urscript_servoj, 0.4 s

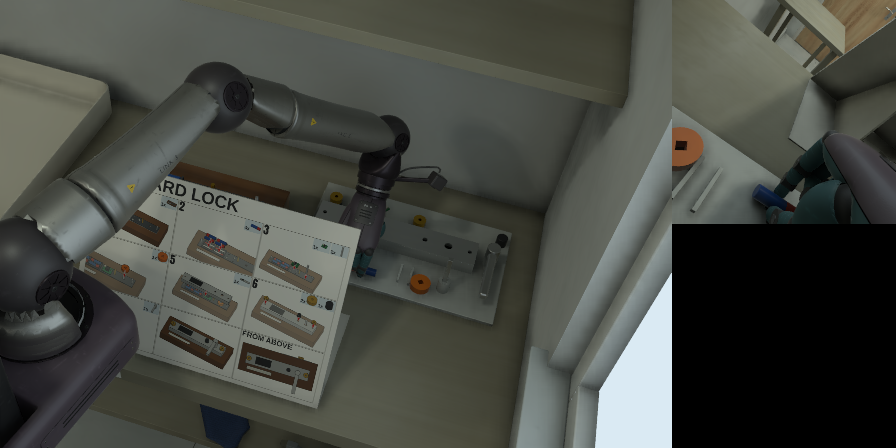R joints 9 82 -33 45 13 89 142, 544 -261 824, 0 0 -100, -99 -17 0, 1, tips 15 35 124, 16 58 126, 7 44 67, -10 40 60, -21 39 54. Torso joints 738. Base. Camera -358 -563 1938, 63 26 -73, 46 -88 9
servoj([0.1509, 1.4280, -0.5768, 0.7916, 0.2314, 1.5543, 2.4773])
rq_move(251)
set_thumb([0.015, 0.035, 0.124])
set_index([0.016, 0.058, 0.126])
set_middle([0.007, 0.044, 0.067])
set_ring([-0.010, 0.040, 0.060])
set_little([-0.021, 0.039, 0.054])
set_torso([0.738])
set_base([0.000, 0.000, 0.0000])

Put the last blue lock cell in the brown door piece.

servoj([0.0277, 1.2447, -0.6030, 1.0173, 0.1367, 1.4609, 2.3199])
rq_move(255)
set_thumb([0.016, 0.046, 0.120])
set_index([0.018, 0.046, 0.122])
set_middle([0.007, 0.044, 0.064])
set_ring([-0.010, 0.041, 0.057])
set_little([-0.021, 0.041, 0.051])
set_base([0.000, 0.000, 0.0001])
